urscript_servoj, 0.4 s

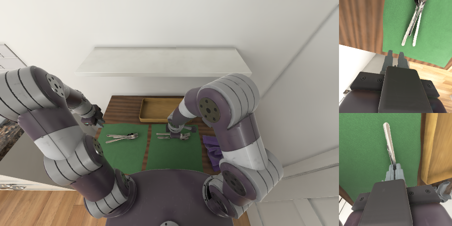R joints -33 11 23 121 -21 14 -39, 355 -22 60, 22 4 -98, 98 1 22, 6. L joints 32 24 -1 118 7 33 -129, 391 381 110, 13 0 -99, -99 0 -13, 18. Torso joints 658. Base. Head 0 52. Camera 17 2 687, 61 0 -79, 0 -100 0
servoj([-0.5693, 0.1864, 0.4048, 2.1186, -0.3597, 0.2415, -0.6721]) # right
rq_move(238) # right
servoj([0.5670, 0.4132, -0.0126, 2.0548, 0.1303, 0.5785, -2.2431]) # left
rq_move(206) # left
set_torso([0.658])
set_base([0.000, 0.000, 0.0000])
set_head([0.0009, 0.9085])

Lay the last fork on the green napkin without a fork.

servoj([-0.5728, 0.1838, 0.4513, 2.0992, -0.4328, 0.2155, -0.5956]) # right
rq_move(241) # right
